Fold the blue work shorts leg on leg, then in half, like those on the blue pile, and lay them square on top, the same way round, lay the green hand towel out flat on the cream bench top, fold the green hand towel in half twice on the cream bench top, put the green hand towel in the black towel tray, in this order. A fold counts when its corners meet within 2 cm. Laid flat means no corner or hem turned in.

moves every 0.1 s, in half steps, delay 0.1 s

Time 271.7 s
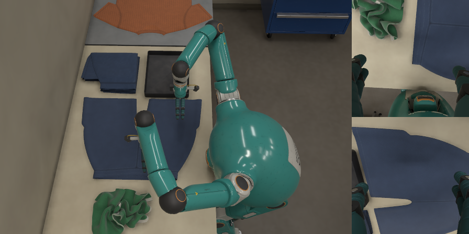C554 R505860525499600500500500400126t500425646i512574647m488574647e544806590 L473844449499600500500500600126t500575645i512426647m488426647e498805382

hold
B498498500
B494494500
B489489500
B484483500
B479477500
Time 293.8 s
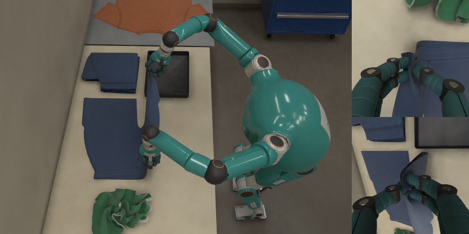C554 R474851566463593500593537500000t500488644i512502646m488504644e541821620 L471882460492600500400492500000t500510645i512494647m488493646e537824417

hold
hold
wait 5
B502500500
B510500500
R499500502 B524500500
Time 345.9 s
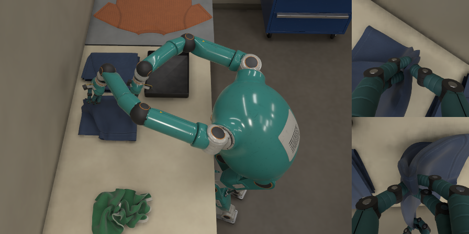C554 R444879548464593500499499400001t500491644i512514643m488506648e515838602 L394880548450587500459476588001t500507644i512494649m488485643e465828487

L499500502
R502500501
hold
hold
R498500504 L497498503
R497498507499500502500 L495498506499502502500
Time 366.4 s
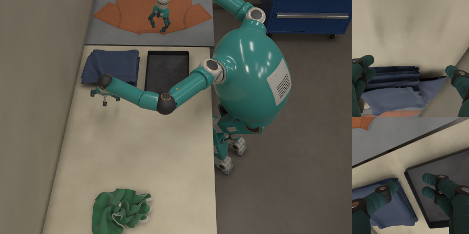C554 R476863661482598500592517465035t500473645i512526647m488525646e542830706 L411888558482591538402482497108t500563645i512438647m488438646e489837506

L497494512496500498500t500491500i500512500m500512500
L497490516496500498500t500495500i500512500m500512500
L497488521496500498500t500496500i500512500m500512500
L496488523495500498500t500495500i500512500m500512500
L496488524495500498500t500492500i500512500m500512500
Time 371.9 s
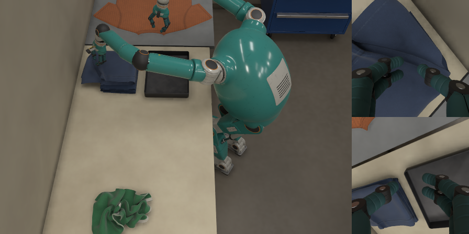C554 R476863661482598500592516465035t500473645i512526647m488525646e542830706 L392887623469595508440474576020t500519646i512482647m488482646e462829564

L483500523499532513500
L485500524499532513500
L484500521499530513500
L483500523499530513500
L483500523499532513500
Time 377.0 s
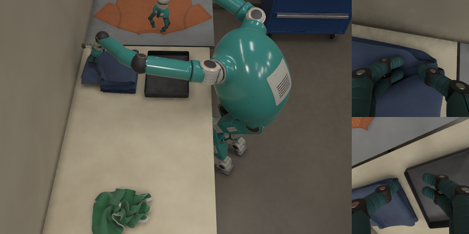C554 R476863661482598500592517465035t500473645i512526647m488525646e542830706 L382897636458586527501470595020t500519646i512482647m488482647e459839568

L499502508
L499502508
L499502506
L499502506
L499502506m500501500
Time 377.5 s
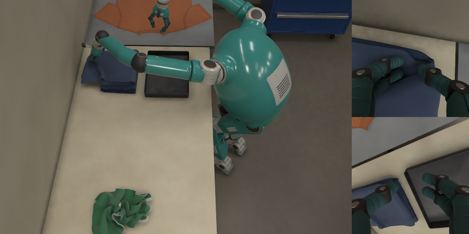C554 R476863661482598500592517465035t500473645i512526647m488525646e542830706 L382897638458586527501470595021t500519646i512482647m488481647e459839570

L499502506
L499502506m500502500
L499502508
L499502508
L499502506m500502500
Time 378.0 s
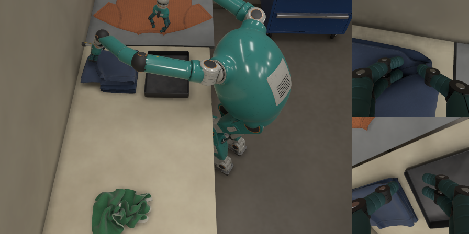C554 R476863661482598500592517465035t500473645i512526647m488525646e542830706 L382897640458586527501470595021t500519646i512482647m488481647e459840571

L500502504m500502500
hold
hold
L499494502t500498500i500502500m500503500
L499486502t500495500i500505500m500506500
L500478500t500495500
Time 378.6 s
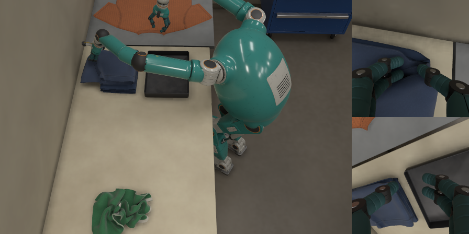C554 R476863661482598500592517465035t500473645i512526647m488525646e542830706 L382896640458586527501470595020t500519646i512482647m488482647e459840572

L501472498t500498500i500502500m500501500
L502466496501498498500t500493497i500505498m500506498
L505468494501494498500t500498500i500502500m500501500
L505480494501482494500t500494498i500504499m500505498
L505492494500472489500t500491496i500507497m500507497
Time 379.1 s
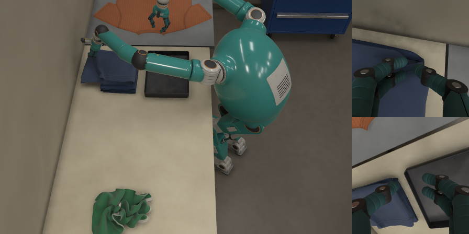C554 R476863661482598500592517465035t500473645i512526647m488525646e542830706 L383889640458587527498469595006t500511644i512488646m488489646e460836571

L505498494501468487500t500502501i500500501m500499501
L507498490503468488500i500498501
L508498488503468488500m500495502
L510498487501470487500
L511498485501470487500
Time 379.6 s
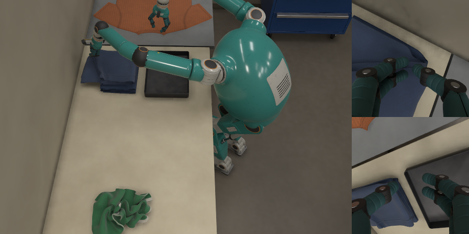C554 R476863661482598500592516465035t500473645i512526647m488525646e542830706 L384888637461590518471469590005t500511645i512489646m488490647e461835575

L510498483501468487500
L511500481501468487500
L513500482501468487500
L512498479501468487500
L513498477500468489500
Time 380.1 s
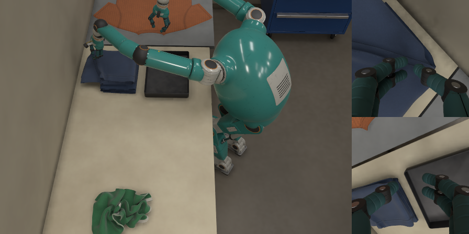C554 R476863661482598500592517465035t500473645i512526647m488525646e542830706 L388888632469595509439473575008t500513645i512488646m488488647e461834577

L516498474500468489500
L517500472501468487500
L517500472504470486500
L518500471503470488500
L518500469501468487500
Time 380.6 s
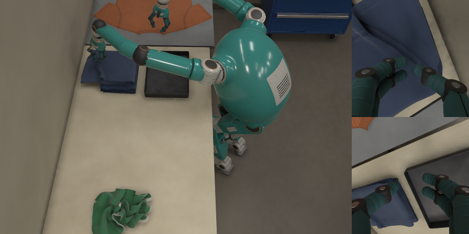C554 R476863661482598500592517465035t500473645i512526647m488525646e542830706 L392887625479598503417480552008t500513645i512488646m488488647e461833574

L517500466501468487500
L520500465501468487500e501492478
L521498463501470487500e502488477
L521498463501470487500
L520500465501472487500
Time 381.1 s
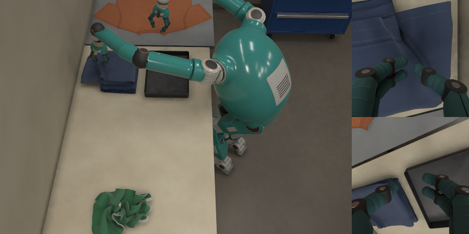C554 R476863661482598500592516465035t500473645i512526647m488525646e542830706 L397887616489599500404489527008t500513645i512488646m488488647e461831568

L517502468502476490500
L515500472501480492500
L512498479501484494500
L508500486500490496500
L503500493499494497500
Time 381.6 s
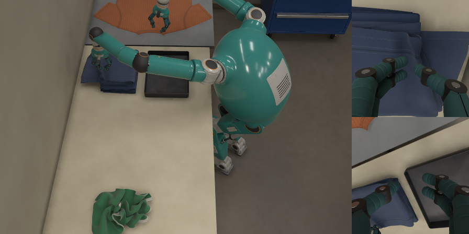C554 R476863661482598500592517465035t500473645i512526647m488525646e542830706 L403887607499600500400499503008t500513645i512488646m488488647e462830561

hold
hold
hold
L501504498
L499508497
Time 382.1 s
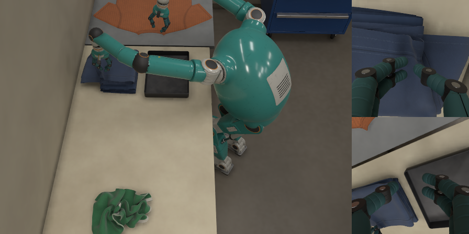C554 R476863661482598500592517465035t500473645i512526647m488525646e542830706 L403887607500600500400500500008t500513645i512488646m488488647e462830561

L499510497
L499510497
L499510497
L499512497
L499512497
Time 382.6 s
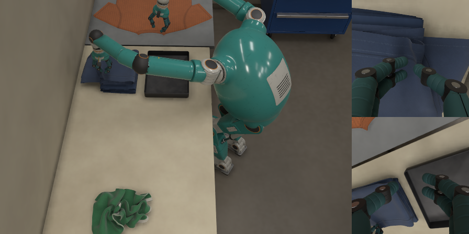C554 R476863661482598500592517465035t500473645i512526647m488525646e542830706 L403890606500600500400500500008t500513645i512488646m488488647e462831560

L499510497
L499510497
L497512497
L498510499
L500506500
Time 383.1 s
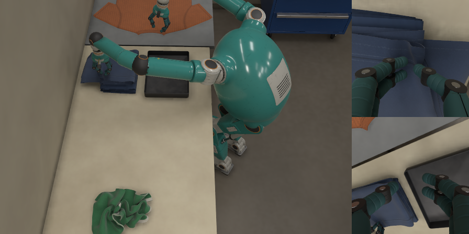C554 R476863661482598500592517465035t500473645i512526647m488525646e542830706 L403893605500600499400500500008t500513645i512488646m488488647e461832559

L500506500
L500506500
L500506500
L500506500
L500506500
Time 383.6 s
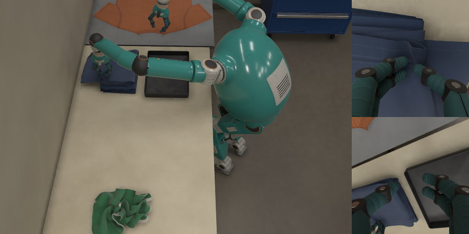C554 R476863661482598500592517465035t500473645i512526647m488525646e542830706 L403895605500600500400500500008t500513646i512488646m488488647e461833559

L500506500
L500506500
L500506500
L500506500
L500506500
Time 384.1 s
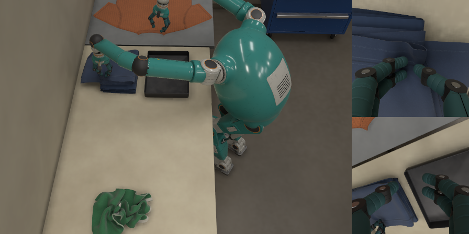C554 R476863661482598500592517465035t500473645i512526647m488525646e542830706 L403896605500600500400500500008t500513646i512488646m488488647e461833559

L500506500
L500504500
L500504500
L500506500
L500506500
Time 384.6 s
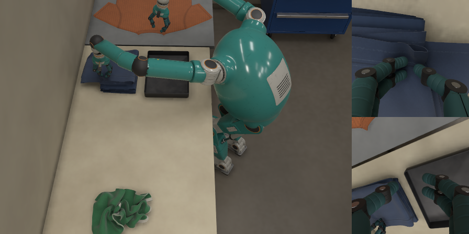C554 R476863661482598500592517465035t500473645i512526647m488525646e542830706 L403898605500600500400500500008t500513646i512488646m488488646e461834559

L500500500
hold
hold
Li500499501
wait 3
L501500498
L500500496
L501502494t500499500
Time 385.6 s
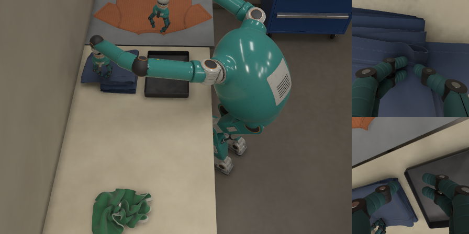C554 R476863661482598500592517465035t500473645i512526647m488525646e542830706 L403898605500600500400500500008t500513646i512488647m488488646e461834559

L500502491
L500500491
L499500493
L501502494
L501502494
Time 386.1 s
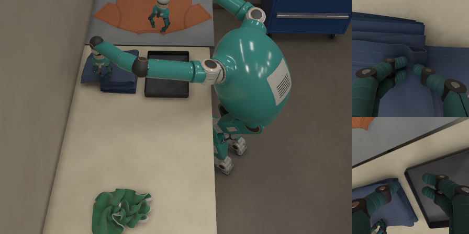C554 R476863661482598500592517465035t500473645i512526647m488525646e542830706 L403898603500600500400500500007t500513646i512488647m488488646e461834557

L499502493
L500500491t500501499i500500499
L500500491
L499502493
L501502494t500501500i500499500
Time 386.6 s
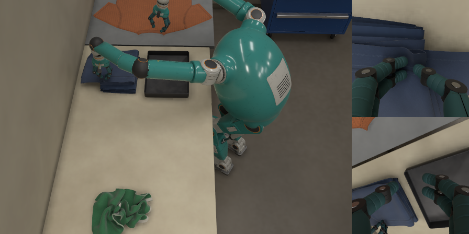C554 R476863661482598500592517465035t500473645i512526647m488525646e542830706 L403898601500600500400500500008t500513645i512488646m488488646e461834556

L501500494t500499500i500501500m500502500
Lt500494498i500504499m500505498
Lt500489496i500508497m500508497
Lt500489496i500508497m500508497
Lt500494498i500505498m500505498
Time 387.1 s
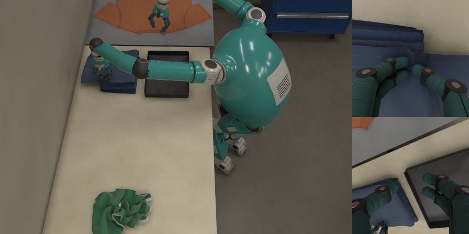C554 R476863661482598500592517465035t500473645i512526647m488525646e542830706 L403898600500600500400500500001t500509643i512491645m488492645e462834555

Lt500500501i500501500m500501500
Lt500503502i500499501m500499501
Lt500504502i500498502m500498502
L500502500i500498502
L500504500
L500506500t500503502m500499501
Li500498501
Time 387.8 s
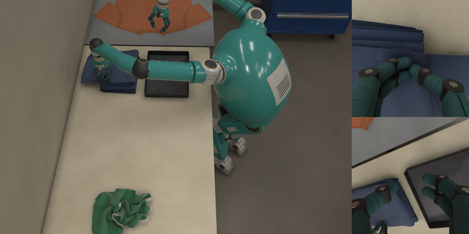C554 R476863661482598500592517465035t500473645i512526647m488525646e542830706 L403898600500600500400500500000t500507643i512493645m488494646e461834555

L499504497
L500504496i500498501
L501504494
L499504493
L499504493500500500500
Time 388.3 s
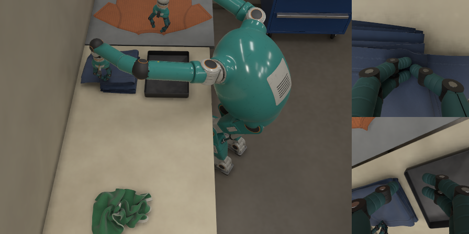C554 R476863661482598500592517465035t500473645i512526647m488525646e542830706 L403898600500600500400500500000t500508644i512493645m488494646e462834554

L500504491
L500504491
L498504490
L498504490
L500504489
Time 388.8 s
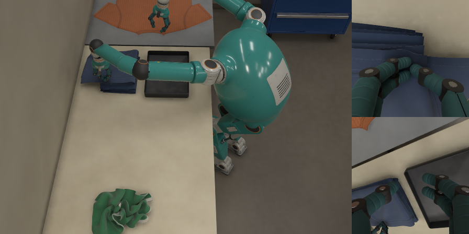C554 R476863661482598500592517465035t500473645i512526647m488525646e542830706 L403898599499600500400499500000t500508644i512493646m488494646e462834553

hold
hold
hold
L499496497t500503501i500497501m500497501
L499490497t500508501i500492501m500491501
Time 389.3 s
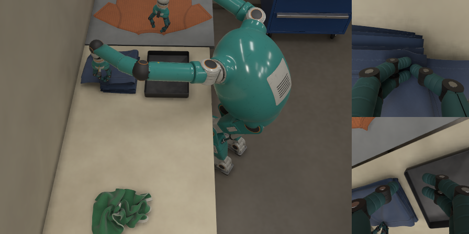C554 R476863661482598500592517465035t500473645i512526647m488525646e542830706 L403898598499600500400499500000t500508645i512493646m488494646e462834553

L499480497t500514501i500486501m500485501
L499472497500502500500t500514500i500486500m500485500
L501470498504508502500t500510500i500490500
L501474498507514503500
L500482496512520503500
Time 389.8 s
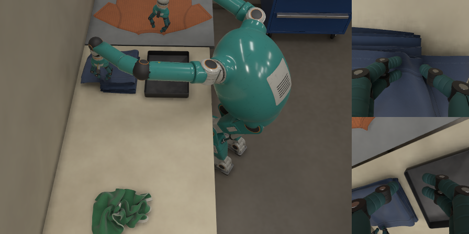C554 R476863661482598500592517465035t500473645i512526647m488525646e542830706 L403892597499600502400499504028t500523645i512478646m488478646e463832552

L502492490515526505500
L505496485516530507500
L504496482516530507500
L505496480515528505500
L505496480515528505500
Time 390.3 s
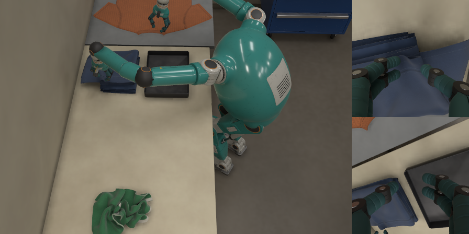C554 R476863661482598500592517465035t500473645i512526647m488525646e542830706 L403890594495599516405491529030t500524645i512477647m488477646e466832541

L504498477515530505500
L504498476515530505500
L506498476517528506500
L506500476517528506500
L504500477515528507500
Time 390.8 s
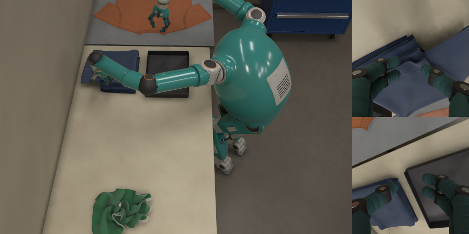C554 R476863661482598500592517465035t500473645i512526647m488525646e542830706 L405889588497595532417479552030t500524645i512477647m488477646e470834531

L503500479515528507500
L506500483516528509500
L506502483516528514500
L505504485515526516500
L504506486515524516500
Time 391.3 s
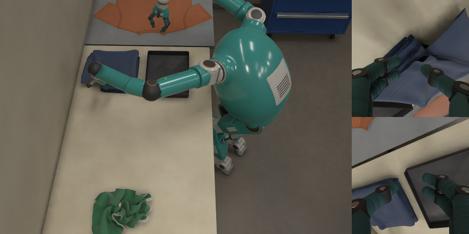C554 R476863661482598500592516465035t500473645i512526647m488525646e542830706 L406889583498589545434465567030t500524645i512477647m488477646e474835524

L506506487514524517500
L507508485514524517500
L505510485516524518500
L504512486516524518500
L504514486514524517500
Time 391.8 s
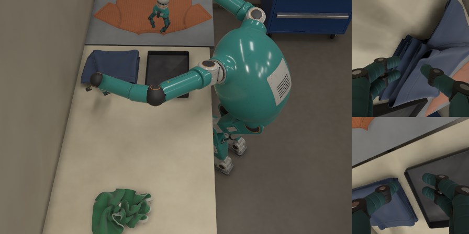C554 R476863661482598500592517465035t500473645i512526647m488525646e542830706 L407891580495581559461444573030t500524645i512477647m488477646e478836517

L506516487514524517500
L506516487514524517500
L506516487515524516500
L505514489513522515500
L503514493511520514500
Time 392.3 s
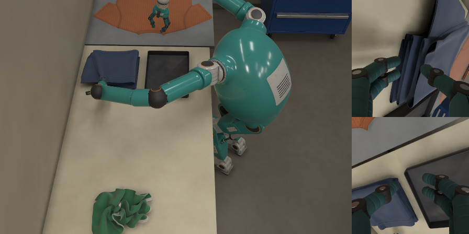C554 R476863661482598500592517465035t500473645i512526647m488525646e542830706 L409894577497572569485431571030t500524645i512477647m488477646e480837515

L502512495508514510500
L502508496506510507500
hold
hold
L500500500
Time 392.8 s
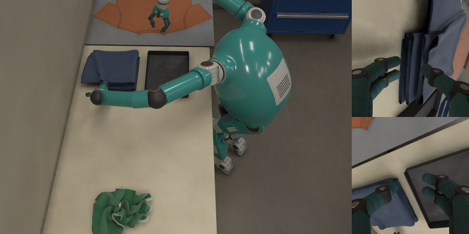C554 R476863661482598500592517465035t500473645i512526647m488525646e542830706 L409897575500567574500426567030t500524645i512477647m488477646e479838515

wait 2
L502500501
L505502502
L509502504
L513502506
L516502507
L516502507
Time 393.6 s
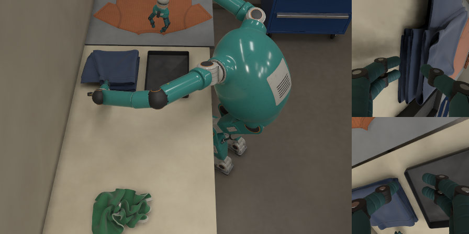C554 R476863661482598500592517465035t500473645i512526647m488525646e542830706 L412897577500567574500426567030t500524645i512477647m488477646e480837514

L517502510
L517502512
L514502513502500501500
L514504513
L514504513
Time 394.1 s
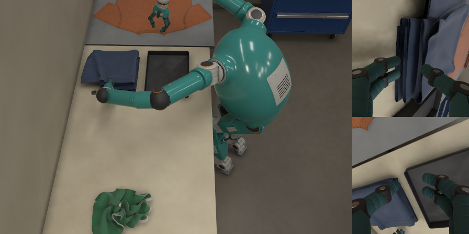C554 R476863661482598500592516465035t500473645i512526647m488525646e542830706 L416898580500567574500426567030t500524645i512477647m488477646e483836512

L513502515
L510500516
L510500518501502498500
L507502519
L505502522500500500500
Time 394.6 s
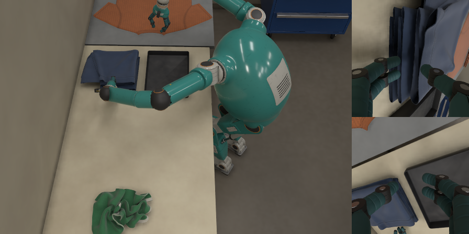C554 R476863661482598500592517465035t500473645i512526647m488525646e542830706 L419898583500567574500426567030t500524645i512477647m488477646e484836512

L504500521
L503498519
L503500519
L503502523
L502502525
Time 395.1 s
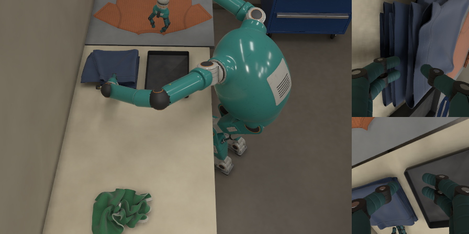C554 R476863661482598500592517465035t500473645i512526647m488525646e542830706 L420898589500567574500426567030t500524645i512477646m488477646e483836512

L503500523
L502494521
L500490515
L501486513
L500484511
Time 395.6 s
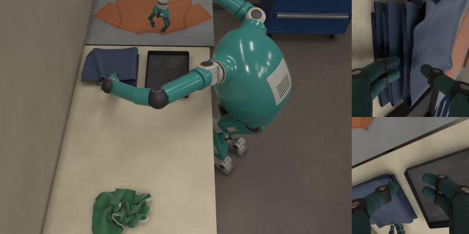C554 R476863661482598500592516465035t500473645i512526647m488525646e542830706 L420897594500567574500426567030t500524645i512477646m488477646e481836514

L500486509
L500490509
L500492509
L499494506
L498498504
